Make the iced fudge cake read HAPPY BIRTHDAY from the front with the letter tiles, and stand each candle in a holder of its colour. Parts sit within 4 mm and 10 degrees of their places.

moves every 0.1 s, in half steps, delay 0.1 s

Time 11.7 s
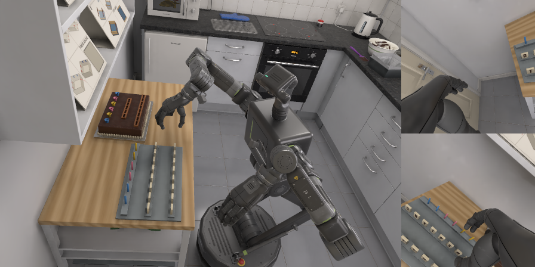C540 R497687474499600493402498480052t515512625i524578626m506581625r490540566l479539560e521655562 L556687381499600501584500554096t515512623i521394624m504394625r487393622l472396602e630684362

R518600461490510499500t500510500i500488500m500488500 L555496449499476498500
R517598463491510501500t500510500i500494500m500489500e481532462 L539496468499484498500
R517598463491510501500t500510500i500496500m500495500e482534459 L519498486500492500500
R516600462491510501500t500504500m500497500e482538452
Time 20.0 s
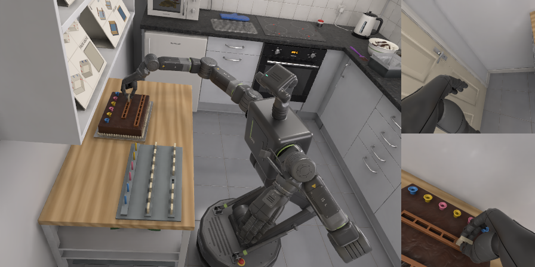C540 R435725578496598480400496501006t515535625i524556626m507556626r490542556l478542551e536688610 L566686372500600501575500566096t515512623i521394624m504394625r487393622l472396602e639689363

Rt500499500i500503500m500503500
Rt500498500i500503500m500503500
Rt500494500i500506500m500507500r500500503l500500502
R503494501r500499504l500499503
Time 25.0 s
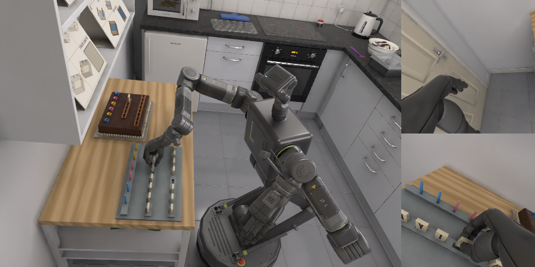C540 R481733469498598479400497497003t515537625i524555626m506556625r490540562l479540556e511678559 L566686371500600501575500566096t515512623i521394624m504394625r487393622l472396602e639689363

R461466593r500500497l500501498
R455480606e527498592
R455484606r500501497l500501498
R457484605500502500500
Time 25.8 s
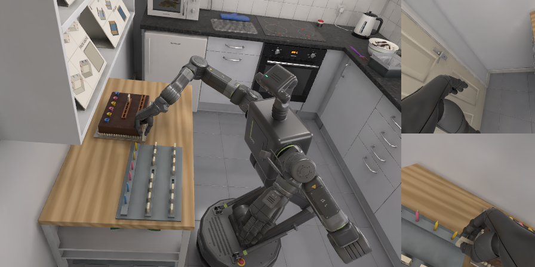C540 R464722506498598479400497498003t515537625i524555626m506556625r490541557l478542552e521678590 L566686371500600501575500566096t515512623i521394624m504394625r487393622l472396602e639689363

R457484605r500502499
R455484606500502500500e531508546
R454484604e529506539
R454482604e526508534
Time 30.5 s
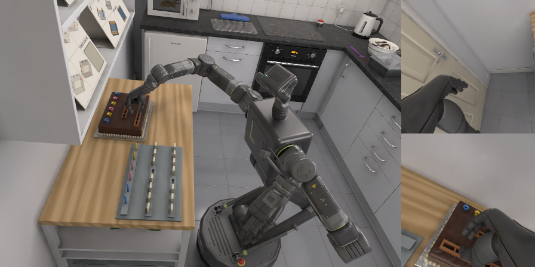C540 R454719532499598478400499502020t515529625i523564626m506565625r490540566l478539559e529680602 L566686372500600501575500566096t515512623i521394624m504394625r487393622l472396602e639689363

R555506395500498500500
R553506396
R553504396e467476440
R553506396500498500500
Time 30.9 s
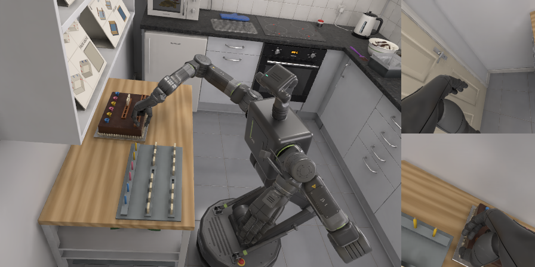C540 R464720511499598479400499501020t515529625i523564626m506565625r490540566l478539559e523677592 L566686372500600501575500566096t515512623i521394624m504394625r487393622l472396602e639689363

R553504396
R551506397501498502500
R551504397
R553506396498498501500
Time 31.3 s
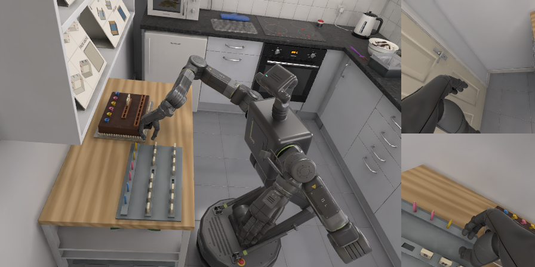C540 R475722490498598479400498500020t515529625i523564626m506565625r490540566l478539559e516673576 L566686371500600501575500566096t515512623i521394624m504394625r487393622l472396602e639689363

R553504396
R552506399500498500500e482486403
R552506399e490484398
R552506399501498502500
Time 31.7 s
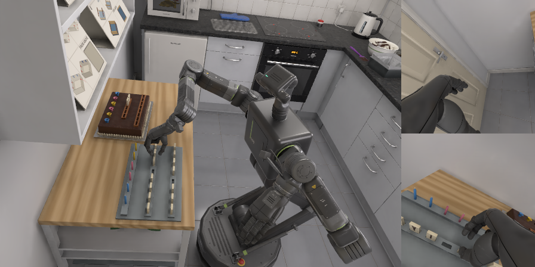C540 R484723471498598479400498499020t515529625i523564626m506565625r490540566l478539559e513672562 L566686371500600501575500566096t515512623i521394624m504394625r487393622l472396602e639689363

R554510398
R552514399
R554522401498498501500
R552526402
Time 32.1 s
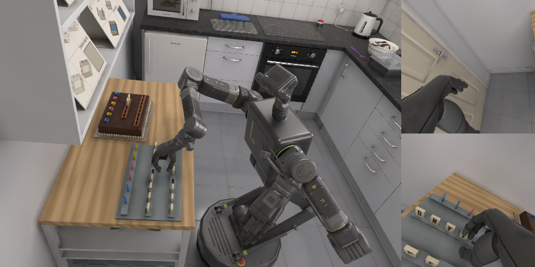C540 R495725451498598480400497498020t515529625i523564626m506565625r490540566l478539559e513671540 L566686371500600501575500566096t515512623i521394624m504394625r487393622l472396602e639689363

R546528415
R536524433
R522516460e511522453
R511506484e504518476
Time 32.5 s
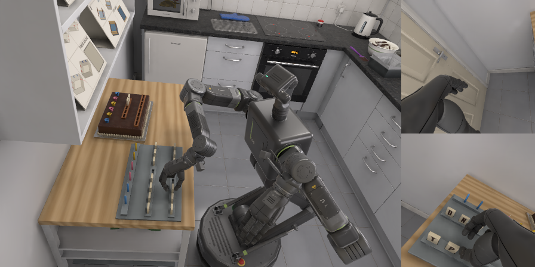C540 R504731433498598480400497497020t515529625i523564626m506565625r490540566l478539559e517674522 L566687371500600501575500566096t515512623i521394624m504394625r487393622l472396602e639689363

R502500499
hold
hold
hold
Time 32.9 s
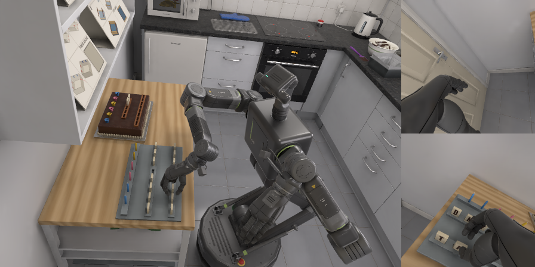C540 R505732430498598479400497497020t515529625i523564626m506565625r490540566l478539559e517676519 L566686372500600501575500566096t515512623i521394624m504394625r487393622l472396602e639689363

hold
R502496503
hold
R500496504
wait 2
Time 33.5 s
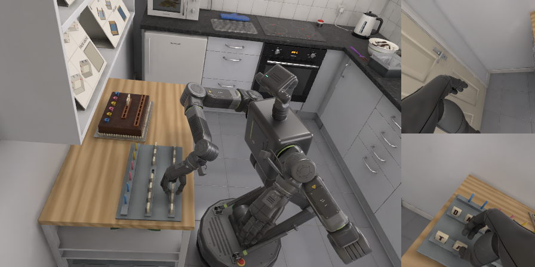C540 R505732431498598479400497497020t515529625i523564626m506565625r490540566l478539559e517676519 L566686371500600501575500566096t515512623i521394624m504394625r487393622l472396602e639689363

hold
R502514503e496520498
R502530503500498500500t500504500i500496500m500497500e490546499
R502540503t500506500i500494500m500495500e489560497
R499536503i500493500m500495500e492554498
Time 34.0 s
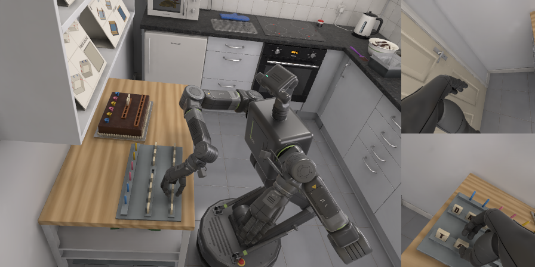C540 R505736431498598479400497496017t515531625i523562626m506563625r490540566l478539559e516680520 L567687371500600501575500566096t515512623i521394624m504394625r487393622l472396602e639689363

R501520502t500505500i500493500m500495500e496536498
Rt500505500i500493500m500495500e500514496
Rt500505500i500493499m500495500
Rt500500499i500498499m500494500
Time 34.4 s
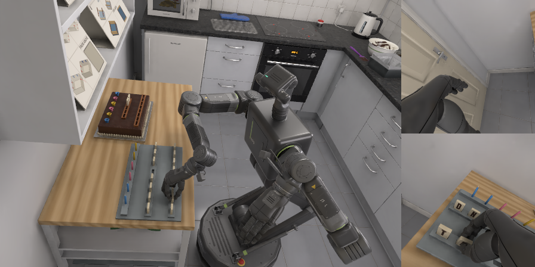C540 R505740431498598479400497496005t515536625i524555627m506557626r490540566l478539559e515688520 L566686371500600501575500566096t515512623i521394624m504394625r487393622l472396602e639689363

Rt501507498i499495498m500498499
R501496502t502514495i498493497m500497497r500500497l501500498
R501476502t502519494i498491497m499496497
R500454507t502517494m499494497r500500497l501501497
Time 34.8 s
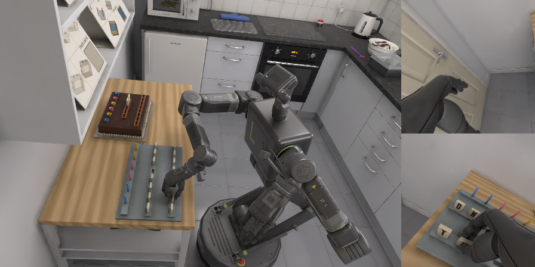C540 R505740431498598479400497496004t515536625i524554626m507556625r490540564l479540558e515687520 L566686371500600501575500566096t515512623i521394624m504394625r487393622l472396602e639689363

R490434525r500500497
R479432546r500500497l500500498
R463448573t502515495r500500497l500500498
R454470592
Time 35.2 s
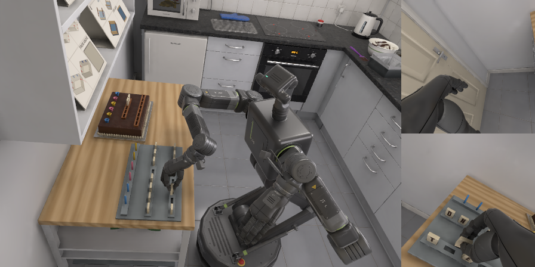C540 R502728436498598479400497496003t514537624i524554626m506556625r490540561l479540555e514682524 L567686371500600501575500566096t515512623i521394624m504394625r487393622l472396602e639689363

R447484604500502500500r500501497l500501498
R449486603
R450488602
R450486602r500501498l500501498
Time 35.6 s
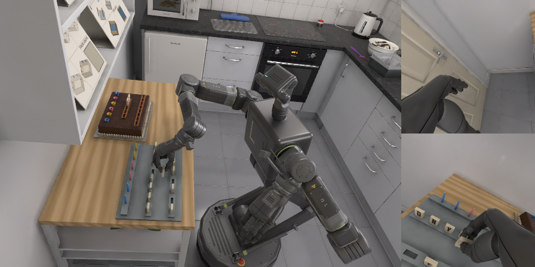C540 R491725456497598479400497497003t514537624i524554626m506556625r490541558l478541553e510680544 L566686372500600501575500566096t515512623i521394624m504394625r487393622l472396602e639689363

R449486603
R447486604
R447488604r499502499
R449486603
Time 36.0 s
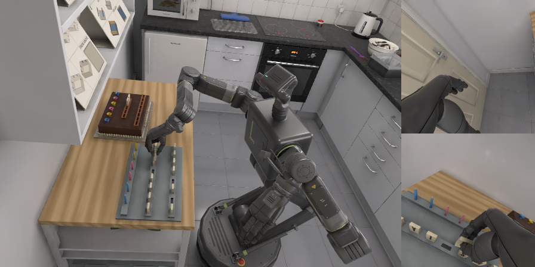C540 R481722476498598479400497497003t514537624i524554626m506556625r490542556l478542551e511681564 L566686371500600501575500566096t515512623i521394624m504394625r487393622l472396602e639689363

R450486602
R449486603500502500500
R449488603
R449488603
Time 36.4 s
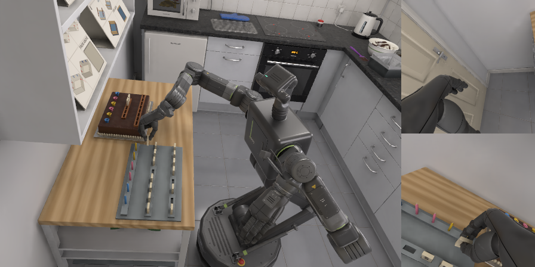C540 R469720499497598479400497498003t514537624i524554626m506556625r490543556l478542551e518683585 L566686371500600501575500566096t515512623i521394624m504394625r487393622l472396602e639689363

R449488603
R449486603
R449486603501502502500
R448486601
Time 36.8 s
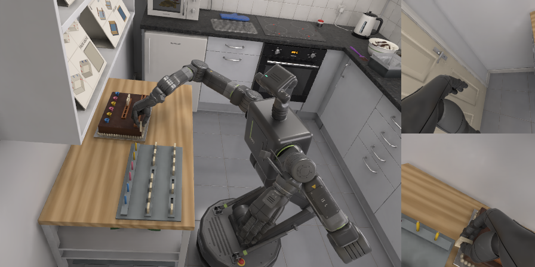C540 R458717519497598479400497498003t514537624i524554626m506556625r490543556l478542551e524686597 L566686372500600501575500566096t515512623i521394624m504394625r487393622l472396602e639689363

R448488601
R449488603e522502528
R449488603e519498523
R448486601
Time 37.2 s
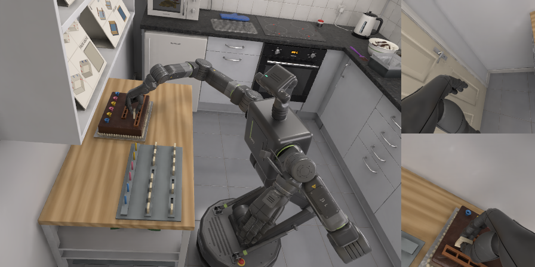C540 R447715539497598480400497499003t514537624i524554626m506556625r490543556l478542551e529686603 L566686372500600501575500566096t515512623i521394624m504394625r487393622l472396602e639689363

R449486600500502500500
R452486596
R460490579
R470492558
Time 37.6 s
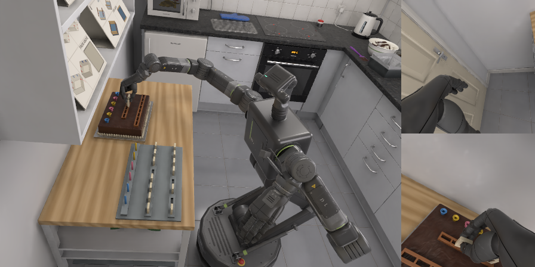C540 R437713558497598479400497499003t514537624i524554626m506556625r490543556l478542551e530687604 L566686372500600501575500566096t515512623i521394624m504394625r487393622l472396602e639690363

R487494529
R497496511t503515495i497490496m500493496
hold
hold
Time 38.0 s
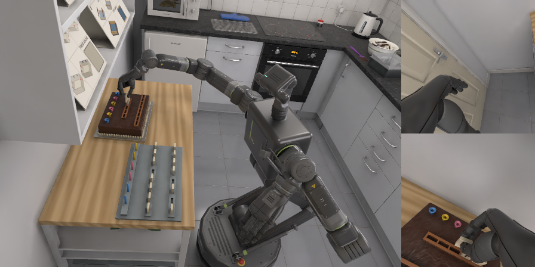C540 R435713562497598479400497499003t514537624i524554626m506556625r490543556l478542551e530687604 L566686372500600501575500566096t515512623i521394624m504394625r487393622l472396602e639690363

hold
hold
R502498499
R501498497
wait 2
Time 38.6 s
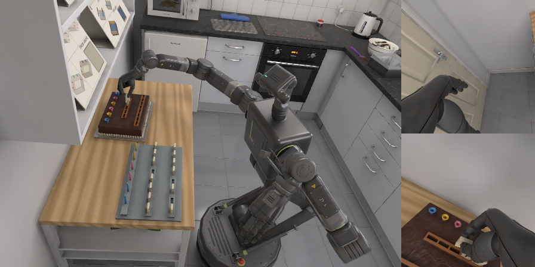C540 R435713562497598480400497499003t514537625i524554626m507556625r490543556l478542551e530687604 L566686372500600501575500566096t515512623i521394624m504394625r487393622l472396602e639690363

hold
R501504502497506499500
R501510502495510496500
R501520502495514496500
R501524502495512496500
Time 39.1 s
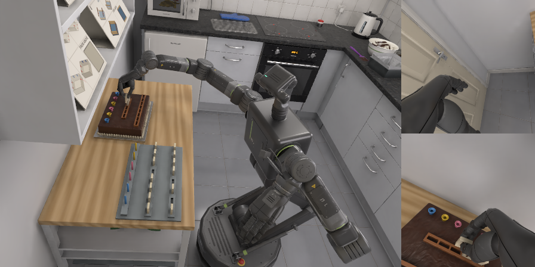C540 R435714561497598478400498503003t514537625i524554626m507556625r490543556l478542551e530687604 L566686372500600501575500566096t515512623i521394624m504394625r487393622l472396602e639690363

R501534502498508497500
R501540502
R501536502
R501526502
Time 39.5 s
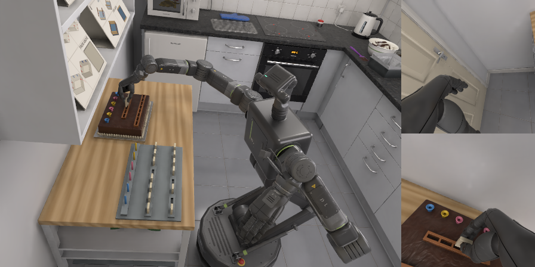C540 R435721561498597477400500509003t514537625i524554626m507556625r490543556l478542551e530689605 L566686372500600501575500566096t515512623i521394624m504394625r487393622l472396602e639690363

R503510501
hold
hold
R500498500
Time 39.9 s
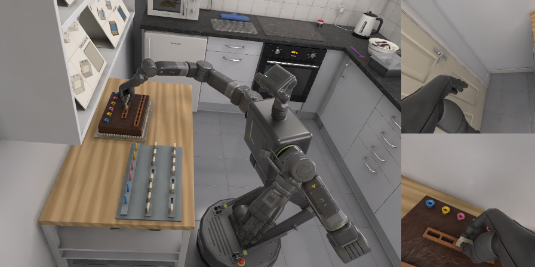C540 R435724562498597477400500509003t514537625i524554626m507556625r490543556l478542551e531691605 L566686372500600501575500566096t515512623i521394624m504394625r487393622l472396602e639690363

hold
hold
R502500499t502508498i499495499m499497499
R503504501t501500500i500499500m500499500
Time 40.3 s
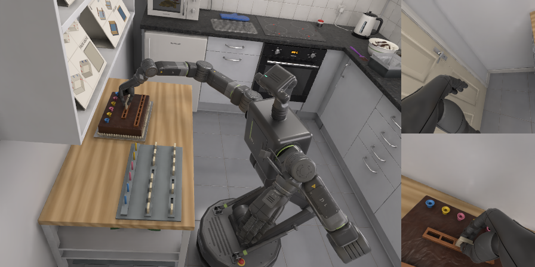C540 R435724562498597477400500509003t514537625i524554626m507556625r490543556l478542551e530691605 L566686372500600501575500566096t515512623i521394624m504394625r487393622l472396602e639690363

Rt500499500i500501500m500501500
Rt500499500i500502500m500502500
Rt500499500i500503500m500503500
Rt500498499i499503499
